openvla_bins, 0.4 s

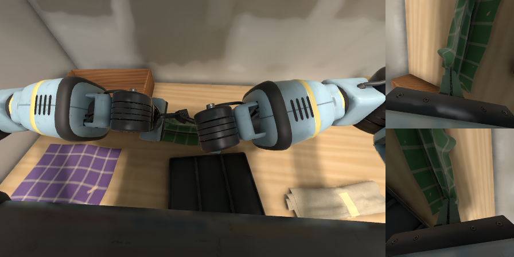R 65 6 452, 11 2 99, 15 -99 1, 2. L -93 -20 468, 11 4 99, -15 99 -3, 2. Base. Head 3 55. Camera 430, 0 -57 -82

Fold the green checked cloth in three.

126 142 130 144 130 126 13 125 141 131 143 131 126 4 128 128 128 128 128
